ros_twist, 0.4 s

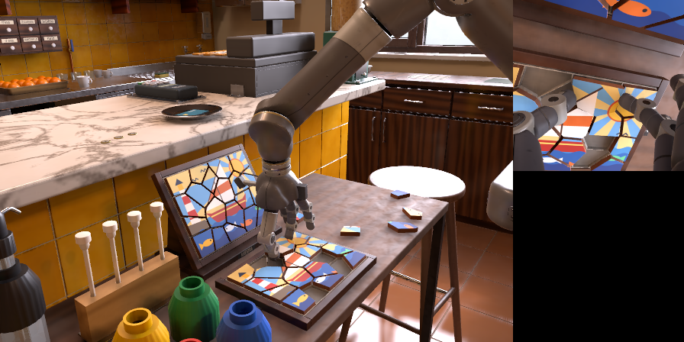R 524 337 43, 3 -12 -99, 20 -97 12, 55, tips 0 -41 175, 30 97 176, 0 37 178, -30 94 176. Base. Camera -15 1039 517, 62 -71 -33, -76 -65 -3

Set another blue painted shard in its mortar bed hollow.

twist: {linear: {x: -0.001, y: 0.000, z: -0.002}, angular: {x: 0.00, y: 0.00, z: 0.00}}
gripper: {position: 0.060}
thumb: {thumb_x: 0.000, thumb_y: -0.023, thumb_z: 0.003}
index: {index_x: 0.000, index_y: 0.000, index_z: 0.000}
middle: {middle_x: 0.000, middle_y: 0.029, middle_z: 0.004}
ring: {ring_x: 0.000, ring_y: 0.000, ring_z: 0.000}
cmd_vel: {linear: {x: 0.000, y: 0.000}, angular: {z: 0.000}}
